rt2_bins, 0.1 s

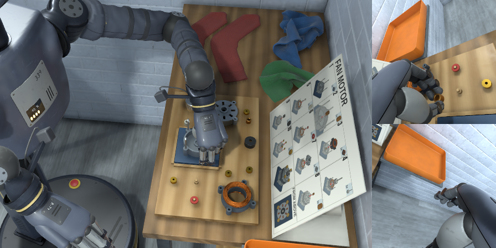R 404 -271 277, 0 0 -100, 100 0 0, 96, tips 15 -12 123, 21 106 124, 4 106 125, -13 107 122, -28 104 102. L 510 108 98, 1 0 -100, -61 79 -1, 7, tips 15 -36 124, 24 -59 125, 6 -57 125, -10 -42 56, -22 -42 51. Camera 721 -523 1049, -24 58 -78, 92 38 0

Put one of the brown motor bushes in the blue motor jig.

0 128 128 128 128 128 128 0 128 128 128 128 128 128 128 128 128 128 128 128 128 128 128 121 141 136 128 127 122 255 128 128 128 128 128 128 128 128 128 128 128 128 128 128 128
